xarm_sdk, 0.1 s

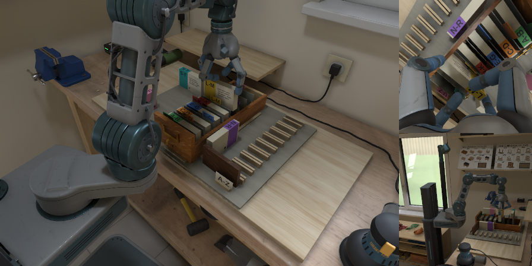R 550 -132 172, -2 -6 -100, 16 99 -7, 119, tips 0 -69 158, 21 0 124, 0 69 160, -21 0 124. Base. Camera -105 -494 604, 63 42 -65, 57 -82 2
arm.set_servo_cartesian([550.1, -132.2, 171.7, -176.2, -0.3, 170.8])
arm.set_gripper_position(633)
arm.move_thumb(0.0, -69.0, 157.5)
arm.move_index(20.8, 0.0, 124.2)
arm.move_middle(0.0, 69.4, 159.7)
arm.move_ring(-20.8, 0.0, 124.0)
base.move(0.0, 0.0, 0.0)

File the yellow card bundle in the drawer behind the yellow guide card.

arm.set_servo_cartesian([549.3, -133.3, 170.6, -176.2, -0.2, 170.8])
arm.set_gripper_position(555)
arm.move_thumb(0.0, -54.6, 157.7)
arm.move_index(20.8, 0.0, 124.8)
arm.move_middle(0.0, 49.6, 159.7)
arm.move_ring(-20.8, 0.0, 124.8)
